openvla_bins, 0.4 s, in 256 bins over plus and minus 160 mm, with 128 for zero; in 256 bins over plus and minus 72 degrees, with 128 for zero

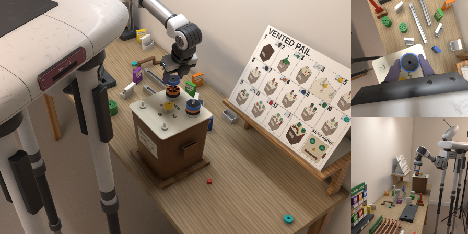R -9 -135 1380, -21 45 87, 88 -30 37, 48. Base. Camera 1117, 1 -76 -65

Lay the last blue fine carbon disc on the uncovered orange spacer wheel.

128 142 139 128 128 128 105 128 128 128
